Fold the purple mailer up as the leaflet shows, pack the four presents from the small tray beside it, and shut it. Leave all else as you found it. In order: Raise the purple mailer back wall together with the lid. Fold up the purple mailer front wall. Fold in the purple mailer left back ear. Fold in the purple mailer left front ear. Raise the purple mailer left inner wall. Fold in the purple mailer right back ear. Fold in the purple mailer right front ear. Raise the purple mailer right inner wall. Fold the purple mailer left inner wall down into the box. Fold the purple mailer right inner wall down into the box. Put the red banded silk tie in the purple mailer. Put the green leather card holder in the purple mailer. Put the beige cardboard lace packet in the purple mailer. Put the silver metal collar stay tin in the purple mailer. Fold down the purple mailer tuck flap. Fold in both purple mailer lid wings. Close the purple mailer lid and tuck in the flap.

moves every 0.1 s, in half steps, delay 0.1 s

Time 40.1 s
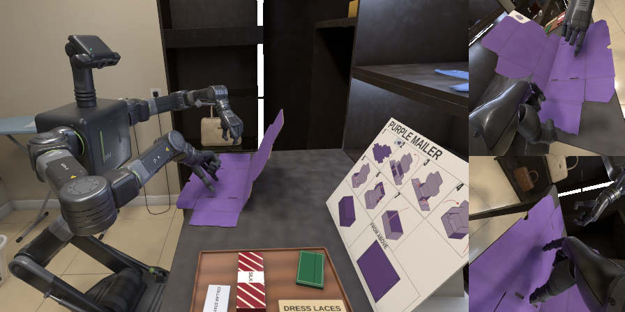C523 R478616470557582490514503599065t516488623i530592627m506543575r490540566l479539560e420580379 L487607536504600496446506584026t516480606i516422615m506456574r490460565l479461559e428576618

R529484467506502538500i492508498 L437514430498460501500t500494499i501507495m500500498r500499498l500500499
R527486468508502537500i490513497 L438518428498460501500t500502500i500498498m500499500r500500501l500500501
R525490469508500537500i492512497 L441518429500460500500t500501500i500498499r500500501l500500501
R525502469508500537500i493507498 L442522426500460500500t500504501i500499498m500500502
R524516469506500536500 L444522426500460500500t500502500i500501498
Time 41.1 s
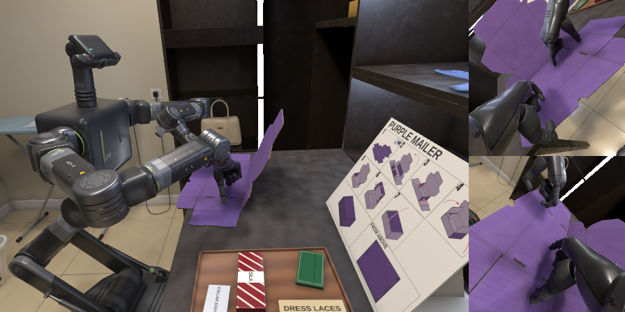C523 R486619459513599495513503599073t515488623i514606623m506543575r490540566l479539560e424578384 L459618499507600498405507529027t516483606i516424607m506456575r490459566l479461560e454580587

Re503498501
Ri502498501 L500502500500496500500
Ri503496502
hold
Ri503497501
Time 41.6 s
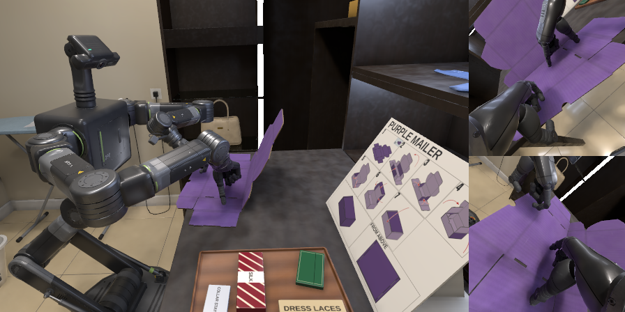C523 R486620458514599496513502599073t515487623i514607623m506543575r490540566l479539560e424578383 L456620494507600499402507520027t516483606i516424607m506456575r490459566l479461560e460580572

L501504502
Rt501501501i504497502 L502510499e500494500
L502516499e500490500
Ri504496502 L500516500e500488500
Rt500502501 L503514503e501492502
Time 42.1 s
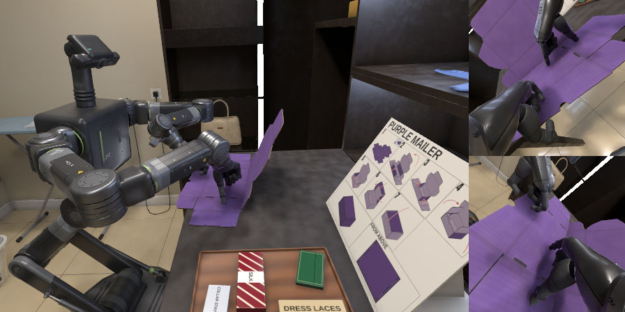C523 R487620458514599497513501599073t516487623i515607623m506543575r490540566l479539560e424578383 L456623493507600499402507520027t516483606i516424607m506456575r490459566l479461560e460579572

L511506501e499494504
Ri503495502 L517502501i500499501
Ri504495502 L521502499
L515498501499500496500i500498502
L509488501498500486500i499497502
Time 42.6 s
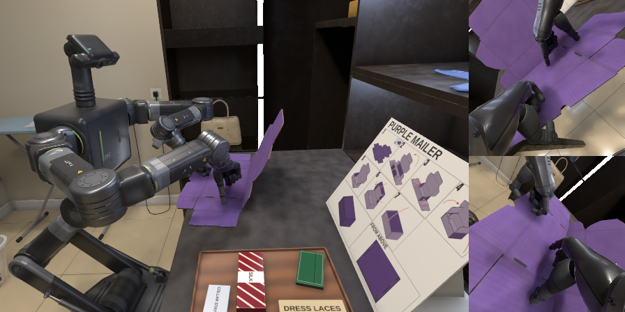C523 R486620458514599497513501599073t515488623i515607623m506543575r490540566l479539560e424578383 L458624493507600499402507520028t516484607i517425606m506456575r490459566l479461560e459578573

Ri504494502 L507480502494500477500
Ri504493502 L504476501494500470500
Ri504492502 L504474501494498468500t499497499i500501499
Ri504491503 L504472501493498471500
Ri505490503 L506470500494500477500e504482488
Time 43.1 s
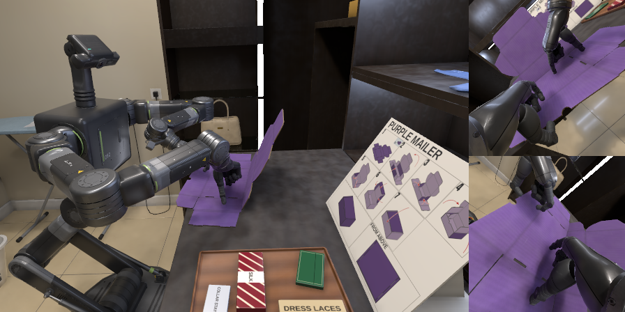C523 R487620459514599497514501599072t515488623i514606623m506543575r490540566l479539560e424578383 L460619493528596495406529519030t516485608i516423608m506456575r490459566l479461560e460577571

Ri505488504 L510470499497500484500t500496498e504478492
Rt499502500i505486504 L515468499496500487500e499480498
Ri505485504 L519464500495498485500t501496497e499482503
Ri505486504 L523466499497500484500t501496497e498482507
L527468498497502484500e497482511
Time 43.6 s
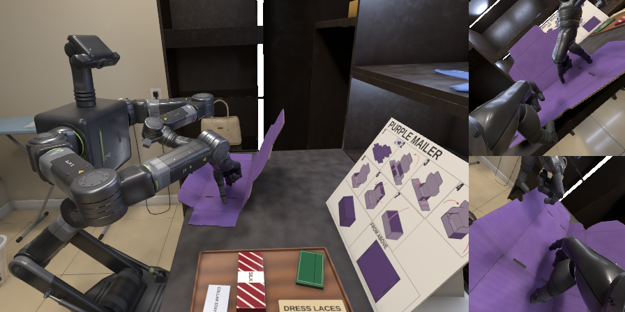C523 R487619459514599497514501599070t515489623i514605623m506543575r490540566l479539560e424578383 L462612493541591492411542519028t516483607i516424607m506456575r490459566l479461560e461573570

R495522497490498503500t500499500 L529472499496504487500t500497498e494482521
Ri506487504 L534478500496506489500
Rt501498500 L535480499498506492500
Rt501499500 L538484500499506496500t499500499
L538486500499506496500t499501500
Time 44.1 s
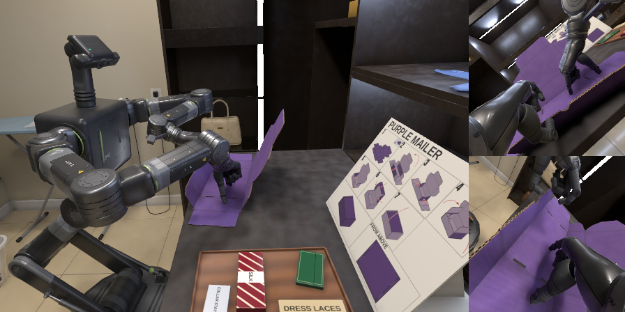C523 R487619459514599497514501599071t515488623i515604624m506543575r490540566l479539560e424578383 L469606493549586488416550522025t517480605i516424607m506456575r490459566l479461560e459569574

L540490500499506498500
L540496500501506504500t498502500
L542504499504506511500
L540510500506506517500
Ri506487504 L537516498507508521500t498501500
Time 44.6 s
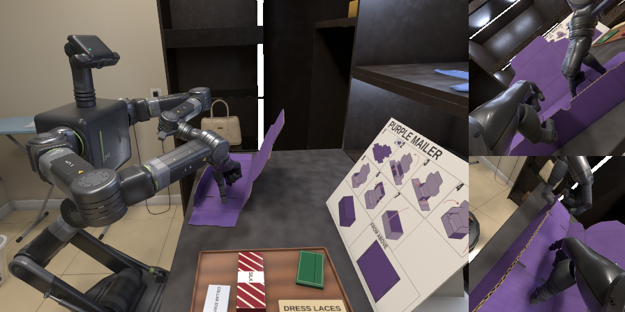C523 R487619459514599497514501599072t515488623i515605624m506543575r490540566l479539560e424578383 L478606492544589487415546527027t516482606i516424607m506456575r490459566l479461560e457568581

L535520497507508523500t498501500
L534522495507506523500
L532526496506506519500
L528528497504506513500
L521524499503504510500t499501500
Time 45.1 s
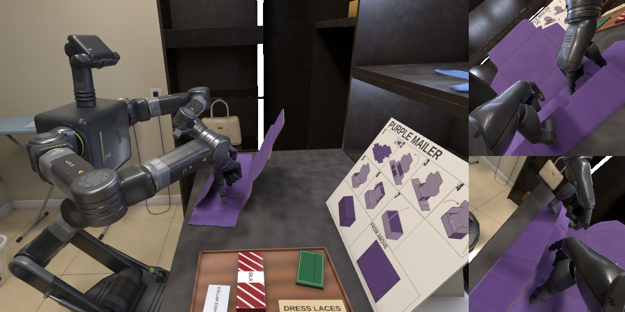C523 R487619459514599497514501599072t515488623i515604624m506543575r490540566l479539560e424578383 L486611491527596490410528534027t515482606i516424607m506456575r490459566l479461560e456568583

hold
R495520497i506487503 Lt500502500
L507510502
hold
hold
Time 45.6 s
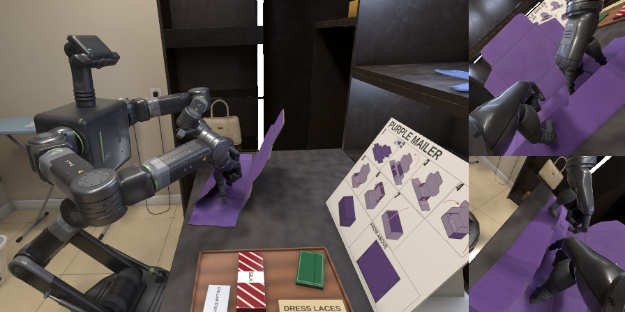C523 R487619459514599497514501599072t515488623i515604624m506543575r490540566l479539560e424578383 L487612491524597491410525535028t516483606i516424607m506456575r490459566l479461560e456569583

Lt499501500
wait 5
L493502504500500500500
Ri507487504 L473486507501500502500
L452478507
Ri506487504 L439474507
L432486510e498486501
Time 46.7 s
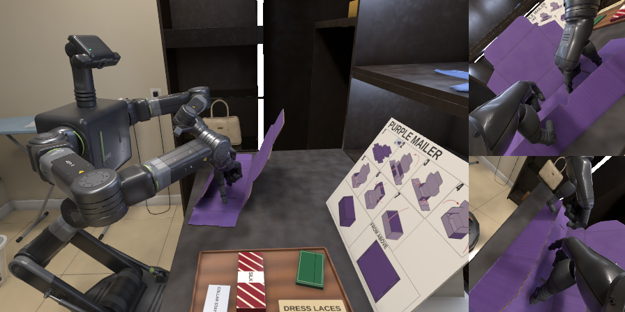C523 R487619459514599497514501599072t515488623i517605624m506543575r490540566l479539560e424578383 L482610491523597491410524535028t515483607i516424607m506456575r490459566l479461560e455567584

Ri505487503 L430498510e501490496
Ri504487503 L440490517501504504500
L463466533506510511500t501499500
L494446546510516518500
L523448549513520525500
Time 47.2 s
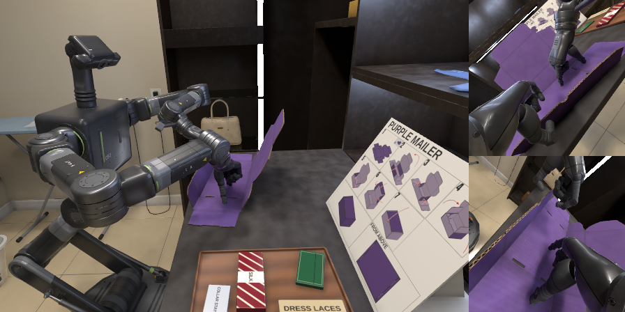C523 R487619459514599497514501599072t515488623i516605624m506543575r490540566l479539560e424578383 L468606496520598492410522538028t515483607i516424607m506456575r490459566l479461560e454564587

L533462537509518522500
R492522496 L521480518504510513500
Ri504487503
hold
L499498498
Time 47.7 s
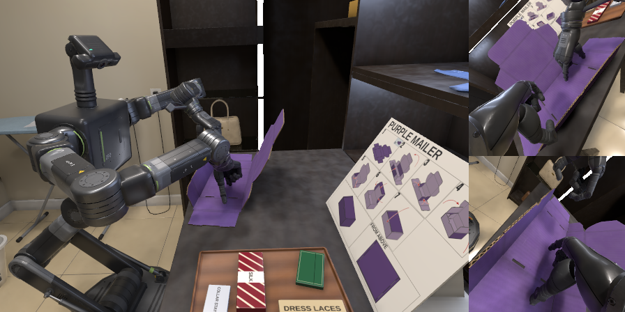C523 R487619459514599497514501599071t515488623i516604624m506543575r490540566l479539560e424578383 L471599503505600497413506549028t516483607i516424607m506456575r490459566l479461560e448560596

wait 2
L498498501
L496496501
hold
Ri504487504 L497498499
hold
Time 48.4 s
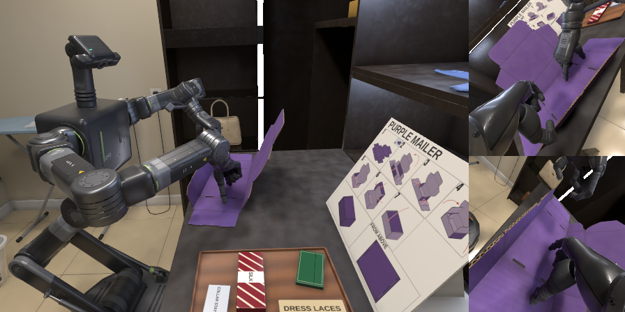C523 R487619459514599497514501599071t515488623i516604624m506543575r490540566l479539560e424578383 L471598504506600497413507549028t516483607i516424607m506456575r490459566l479461560e447560596

hold
Ri504487503
L504502507502504499500
L520508529505518503500
L536514551506530506500
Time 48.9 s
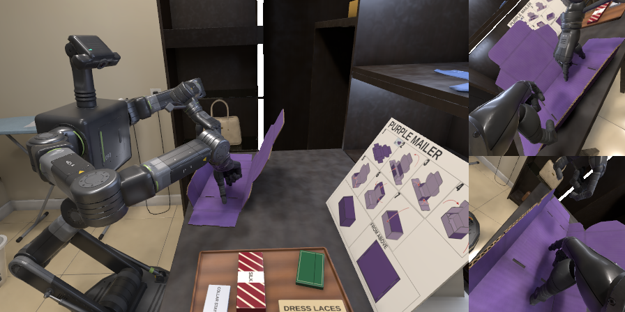C523 R487619459514599497514501599071t515488623i515604624m506543575r490540566l479539560e424578383 L471598504506600497414506550028t516483607i516424607m506456575r490459566l479461560e447560597

L543516566509536508500e457522560
L543516566508538506500e461514547
L544516563508538506500
L543518562508538506500
L543520562509538508500
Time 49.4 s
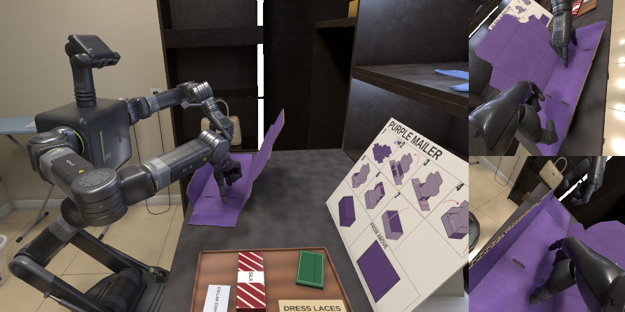C523 R487619459514599497514501599071t515488623i515604624m506543575r490540566l479539560e424578383 L481603519500600503432498573028t516483607i516424607m506456575r490459566l479461560e438565608

L541518562511538507500
L541518562510538505500
L545518561510538505500
L553520558509538508500
L564524548509536508500
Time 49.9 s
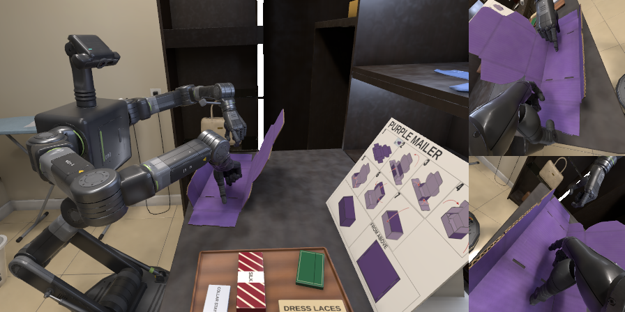C523 R487619459514599497514501599071t515488623i515604624m506543575r490540566l479539560e424578383 L492608535497599512459488591028t516483607i516424607m506456575r490459566l479461560e437569610

L582532532507530508500
L594538509505522509500e562508425
L591542483504516511500e568508404
L572538462503512510500e562508400
L524530446502508508500
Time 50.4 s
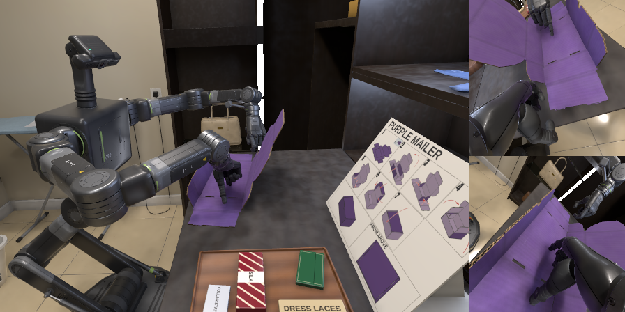C523 R487619459514599497514501599071t515488623i515604624m506543575r490540566l479539560e424578383 L513616542491598517483482597028t516483607i516424607m506456575r490459566l479461560e450572595

L480516446
L451498466502496493500
L443484487499490485500
L439480488499486484500
L443484479498484488500
